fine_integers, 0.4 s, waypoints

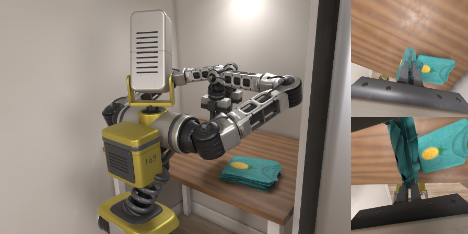R 332 -52 1017, 0 9 -100, 14 -99 -9, 8. L 465 -32 1017, -1 8 -100, 14 -99 -8, 7. Base. Camera -592 -669 1424, 71 64 -31, 65 -76 -6
33233,-5245,101696,-30465,-2089,-143,811,46503,-3238,101727,-30519,-2161,73,730,0,0,0

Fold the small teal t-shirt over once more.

33557,-2841,101695,-30334,-3185,-110,466,46622,113,101731,-30426,-3341,104,726,0,0,-699
